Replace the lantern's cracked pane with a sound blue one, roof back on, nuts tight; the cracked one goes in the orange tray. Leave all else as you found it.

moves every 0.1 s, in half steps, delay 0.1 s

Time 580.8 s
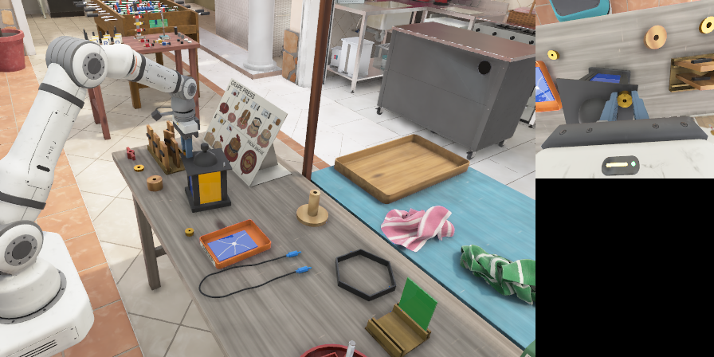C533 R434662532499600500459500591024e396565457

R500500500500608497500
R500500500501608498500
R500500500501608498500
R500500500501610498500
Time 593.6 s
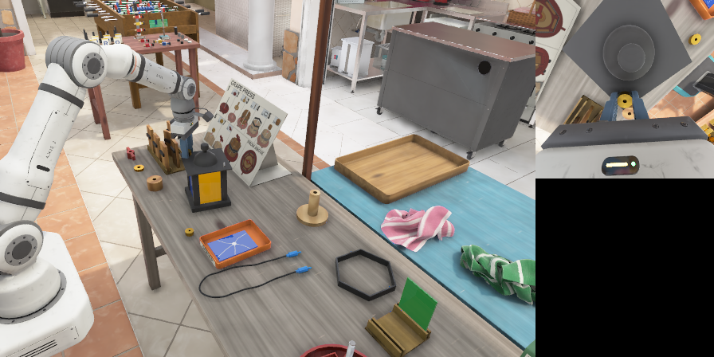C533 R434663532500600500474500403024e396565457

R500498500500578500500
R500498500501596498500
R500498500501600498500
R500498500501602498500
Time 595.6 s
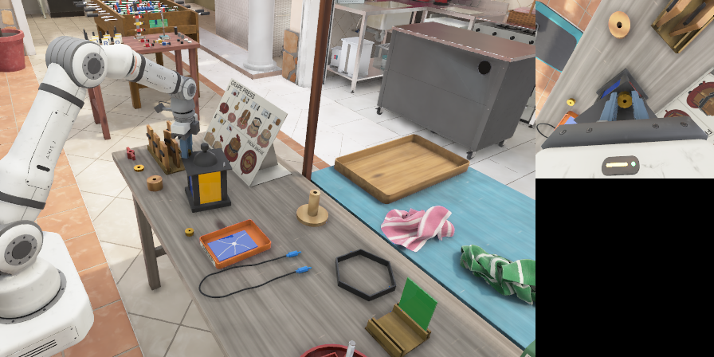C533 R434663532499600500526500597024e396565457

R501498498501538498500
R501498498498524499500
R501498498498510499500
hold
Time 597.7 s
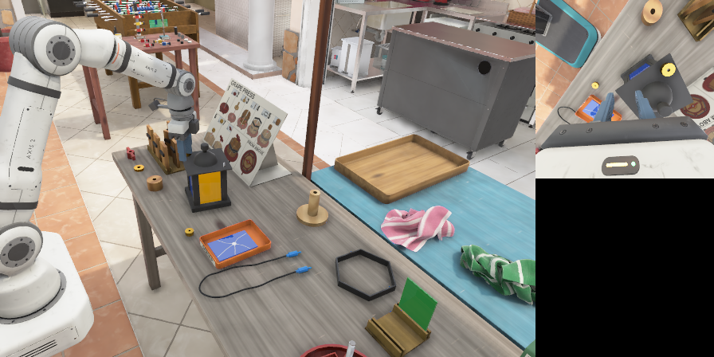C533 R438651505500600500516500599038e392552438

R516554402500468500500
R514568411499468502500
R514582425497466500500
R510594440498466499500
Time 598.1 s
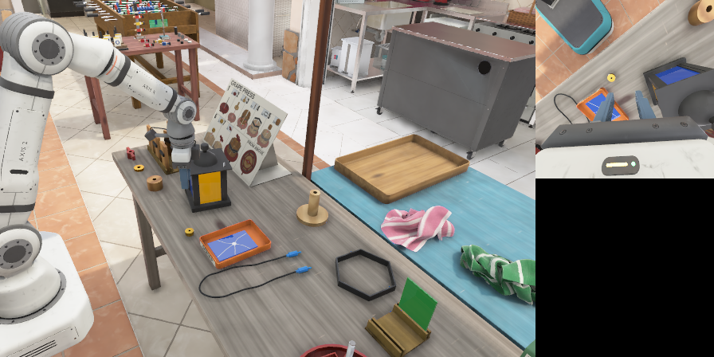C533 R441664485500600500492500600038e393548430

R506600455500466500500
R504604468500468500500
R503592482500474500500
R500570493500482500500
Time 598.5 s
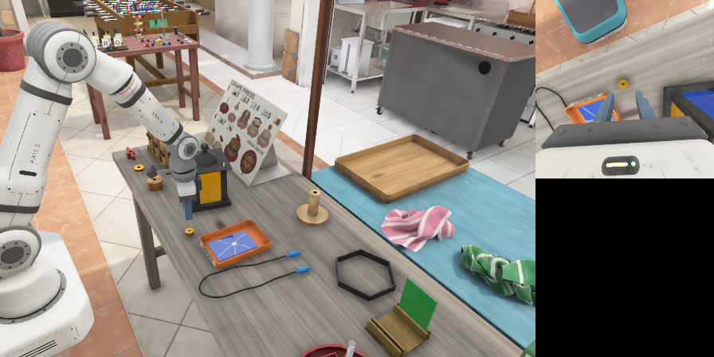C533 R443685477500600500469500595038e401553434

R500542497500490500500
hold
R500502500
hold
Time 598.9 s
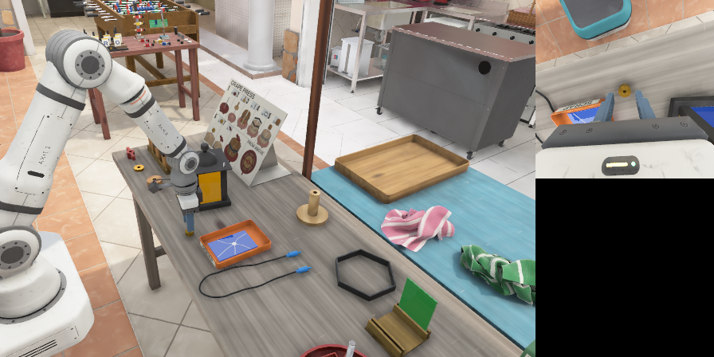C533 R443692476500600500463500593038e406557439

hold
R500520500
R498540499
R498544499
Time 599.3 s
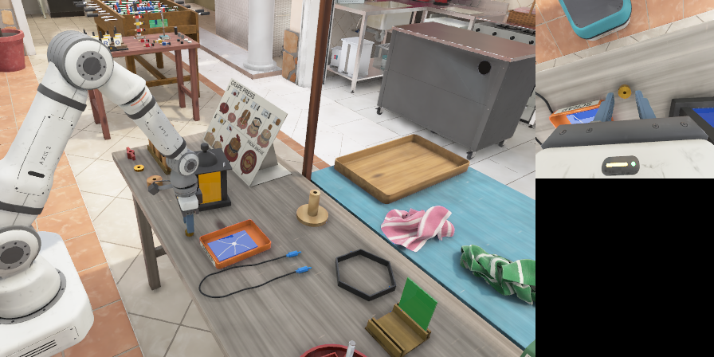C533 R443695476500600500463500593038e407558439

R500534500
R500518500
hold
hold
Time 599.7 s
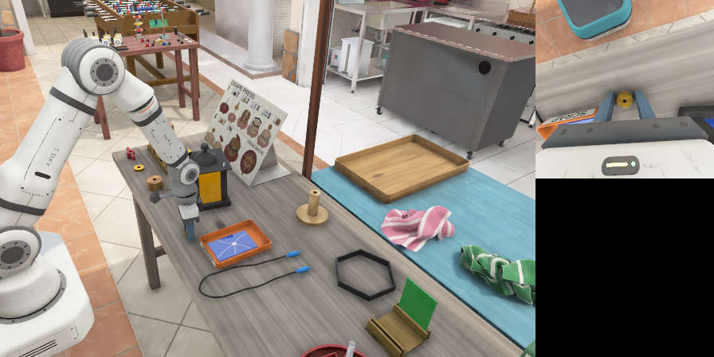C533 R443701476500600500463500593038e411562443

hold
hold
R500500500500500500462
hold
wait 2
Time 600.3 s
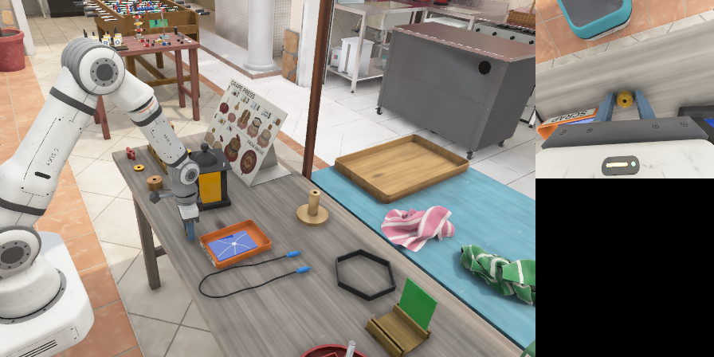C533 R443701476500600500463500593037e411562443

hold
hold
R500496500500498500500
R500476500500492500500
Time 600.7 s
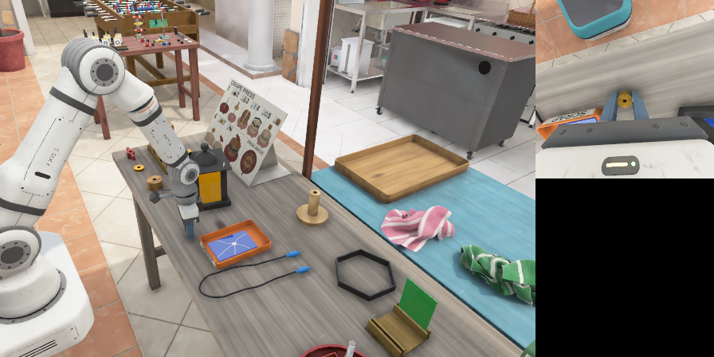C533 R443701476500600500463500593024e411562443

R502452501500484500500
R504434505500476500500
R507424510500468500500
R510422517500464500500
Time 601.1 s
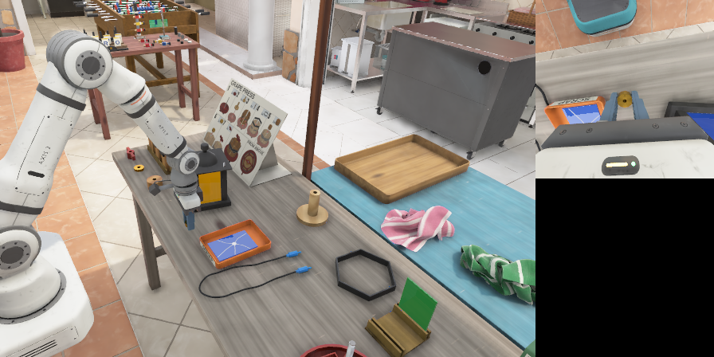C533 R443691477500600500451500587024e407558439

R512424521500462500500
R515428526500462500500
R517430530497464500500
R520432537497464500500
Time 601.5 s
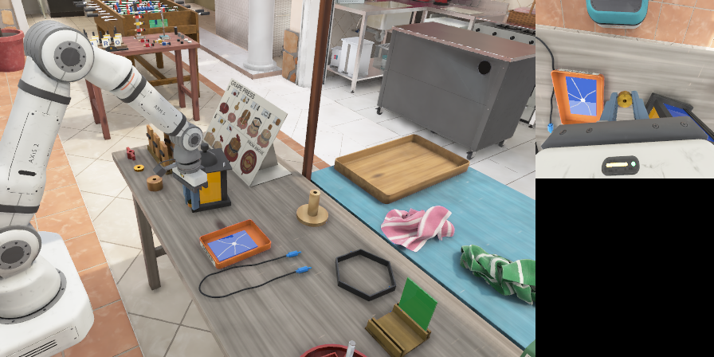C533 R446675482500600500429500570024e400552434

R522436541500464500500
R525440544500464500500
R526442545500464500500
R529446552500462500500
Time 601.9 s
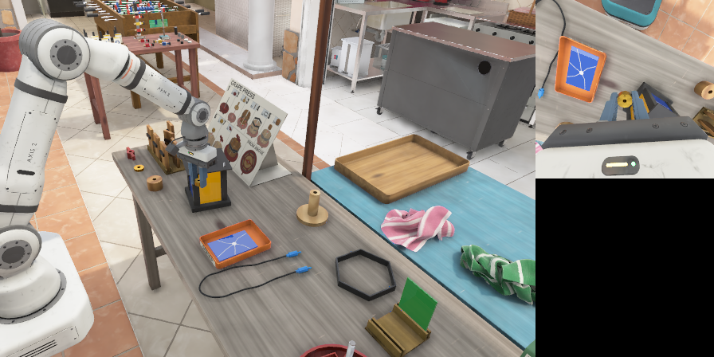C533 R451662490500600500413500549024e399552433

R530450553500462500500
R531454556500464500500
R532458557500464500500
R534464561500464500500
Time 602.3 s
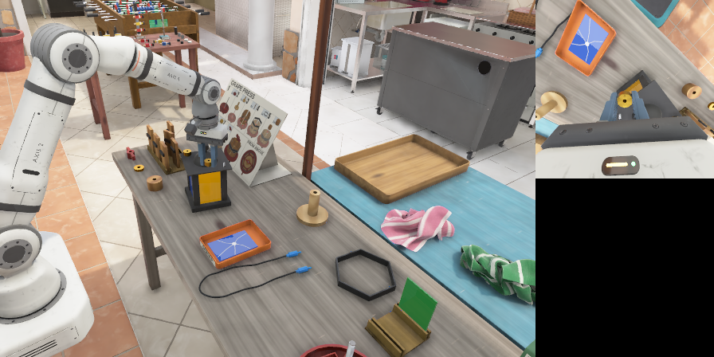C533 R457651502500600500403500524024e401554437

R535472564500464500500
R533490560500466500500
R529508552500470500500
R518524533501478498500
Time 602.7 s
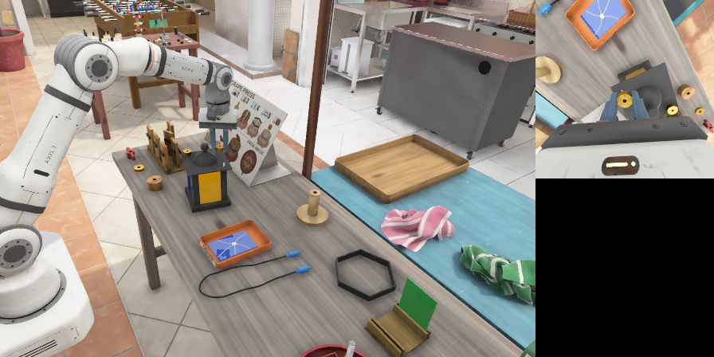C533 R464647514500600499400500498024e407561446

R508530516503486500500
R500520503
R501508498500498500500
hold
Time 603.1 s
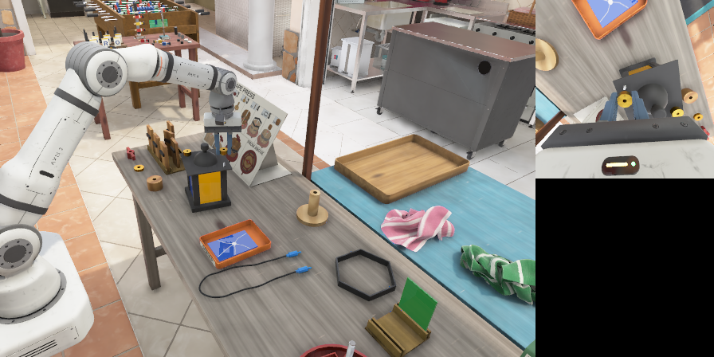C533 R466652518500600500401500489024e409565450

hold
hold
R500504500
R500510500
R500512500
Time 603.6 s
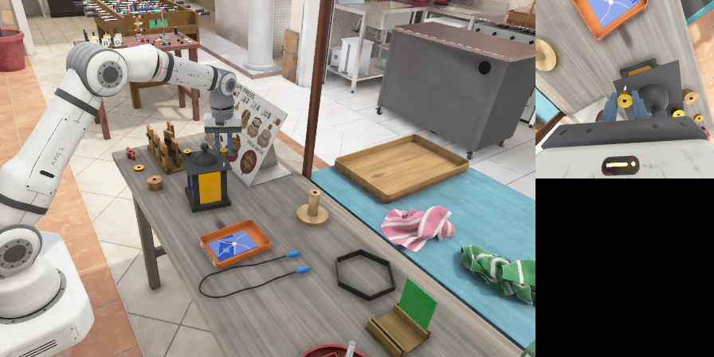C533 R466653518500600500401500489024e410566450

R498510499
R498510499
R500510500
R500512500
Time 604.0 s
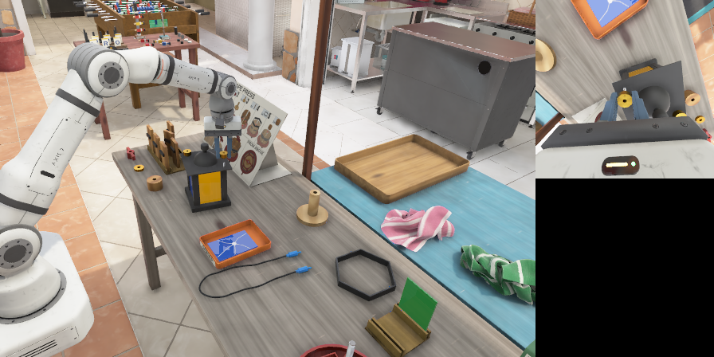C533 R466655517500600500401500489024e410566450

R501512498
R501510498
R500510500
R498512499
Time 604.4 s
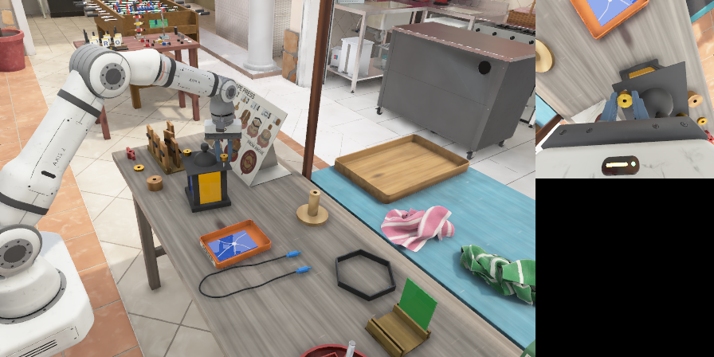C533 R466658517500600500401500489024e410567451

R498512499
R500510500
R500510500
R500512500
